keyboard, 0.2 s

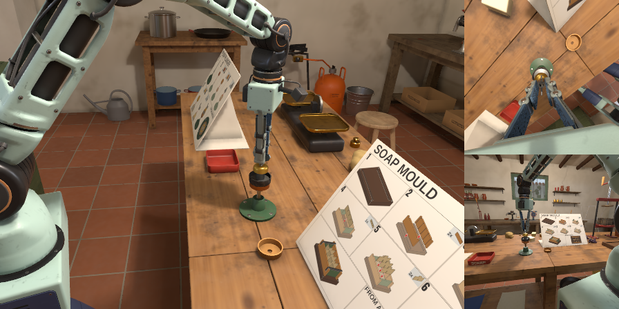R 82 402 761, 0 100 0, -34 0 -94, 18. Camera 577, 1 47 88, 100 -3 0

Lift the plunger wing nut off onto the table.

> r4 x17
